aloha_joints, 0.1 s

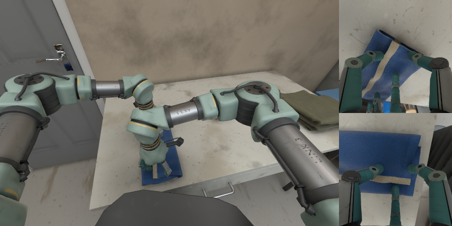R joints 91 -3 -101 103 -126 103 85, 373 77 819, 5 -11 -99, -98 18 -7, 56, tips 0 -36 147, 31 18 147, -31 18 147. L joints 92 31 -103 93 -111 84 26, 535 127 821, 2 -12 -99, 98 -18 4, 56, tips 0 36 147, 31 -18 146, -31 -18 147. Torso joints 287. Base. Head 6 42. Camera 110 10 1329, 74 8 -67, 10 -99 0
[1.609, 0.537, -1.806, 1.616, -1.936, 1.467, 0.452, 0.39, 0.000, 0.036, 0.147, 0.031, -0.018, 0.146, -0.031, -0.018, 0.147, 1.584, -0.052, -1.770, 1.800, -2.191, 1.805, 1.481, 0.39, 0.000, -0.036, 0.147, 0.031, 0.018, 0.147, -0.031, 0.018, 0.147, 0.287, 0.000, 0.000, 0.000, 0.104, 0.733]

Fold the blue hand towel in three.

[1.589, 0.534, -1.806, 1.610, -1.948, 1.455, 0.455, 0.39, 0.000, 0.036, 0.147, 0.030, -0.018, 0.147, -0.031, -0.018, 0.147, 1.566, -0.055, -1.778, 1.794, -2.208, 1.801, 1.483, 0.39, 0.000, -0.036, 0.147, 0.031, 0.018, 0.147, -0.031, 0.017, 0.147, 0.288, 0.000, 0.000, 0.000, 0.104, 0.733]
